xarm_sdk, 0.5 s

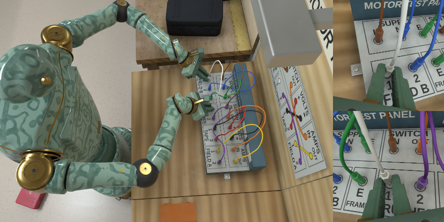R 645 49 76, 68 20 -71, 28 -96 0, 12. L 646 200 76, 66 -30 -69, -41 -91 0, 12. Base. Camera 513 -391 1109, -5 39 -92, 100 -6 -8
right.set_servo_cartesian([645.0, 48.9, 75.8, -179.9, -44.9, 16.2])
right.set_gripper_position(93)
left.set_servo_cartesian([646.4, 199.9, 76.1, -180.0, -46.2, -24.4])
left.set_gripper_position(92)
base.move(0.0, 0.0, 0.0)

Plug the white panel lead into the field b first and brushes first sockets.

right.set_servo_cartesian([647.1, 48.6, 68.1, -179.8, -44.8, 16.2])
right.set_gripper_position(0)
left.set_servo_cartesian([646.7, 199.8, 63.0, -179.9, -44.6, -24.5])
left.set_gripper_position(0)
